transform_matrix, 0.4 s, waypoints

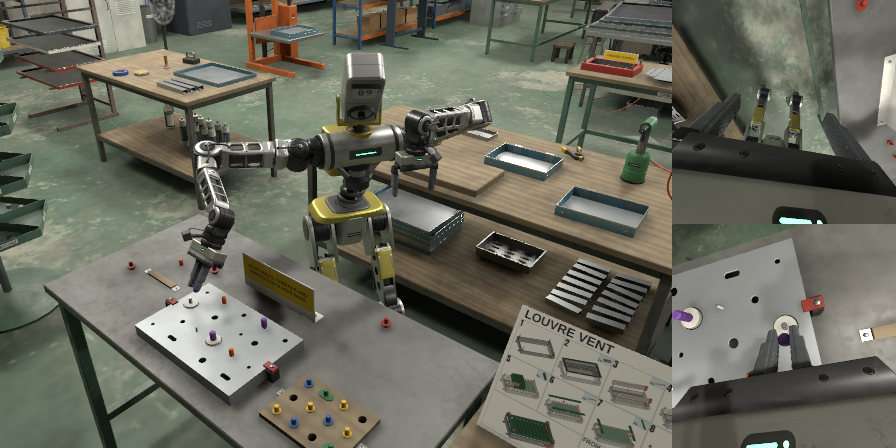R 362 -630 95, 28 -50 -82, -87 -49 0, 16. L 402 34 312, 0 0 -100, 0 -100 0, 110. Base. Camera 1734 -683 1051, -82 29 -50, 33 94 0
right matrix: 0.402 -0.873 0.278 0.362 -0.716 -0.488 -0.499 -0.630 0.571 0.002 -0.821 0.095; gripper: 0.016
left matrix: 1.000 0.000 0.001 0.402 0.000 -1.000 0.000 0.034 0.001 0.000 -1.000 0.312; gripper: 0.110
base: 0.000 0.000 0.000

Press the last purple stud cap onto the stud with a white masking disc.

right matrix: 0.402 -0.873 0.277 0.372 -0.716 -0.488 -0.499 -0.648 0.571 0.002 -0.821 0.092; gripper: 0.000
